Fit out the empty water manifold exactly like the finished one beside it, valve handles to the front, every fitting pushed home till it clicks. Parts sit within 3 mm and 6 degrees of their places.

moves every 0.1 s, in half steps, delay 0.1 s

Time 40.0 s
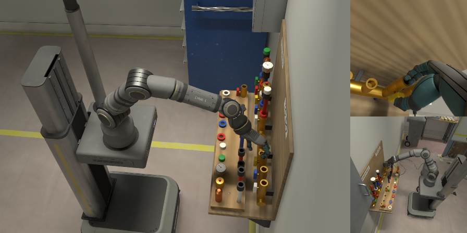C549 R552791458507600495581491442040t513513605i519566605m505566604e453718478

R498540500i501500500m501500501
hold
Rm501499504
Ri501500500m500499505
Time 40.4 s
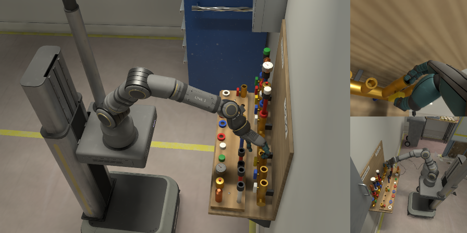C549 R552792457508599494581489442040t513513605i519565605m506567602e454718479

hold
R500530502i502501500m500498505
R500522502
R500512502m500499505
R500502502i502502500m499500506
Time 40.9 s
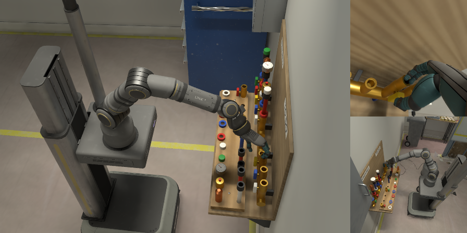C549 R552791457508599493581490442040t513513605i520565605m506566604e454718479

R500494502
R501480506i500501500
R500468518i499500500m500501502
R498466550m500501499
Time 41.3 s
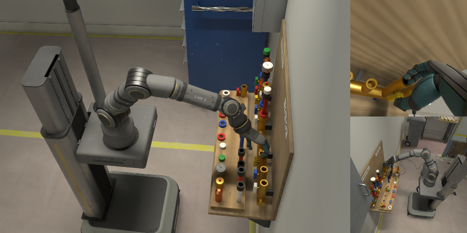C549 R552788459506600495581493442041t513513605i521567605m505566609e452717479

R491474586i499499500m500501498
R488494613m500501497
R486506627m500500497
R486518631
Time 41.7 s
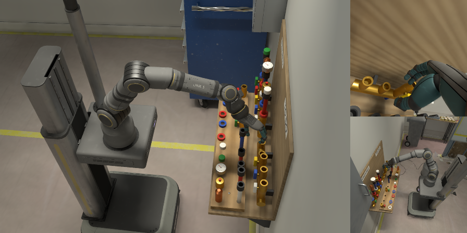C549 R550786476506600496581493442041t513513605i520566605m505567606e451714486

R483526633e510498533
R484530631
R486530631
R488532631
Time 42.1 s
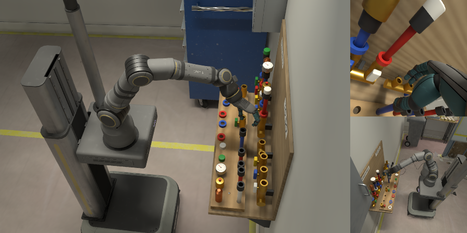C549 R548790500506600496581493442041t513513605i520566605m505566605e453715492

R489532634
R492532632
R494532632
R498532631
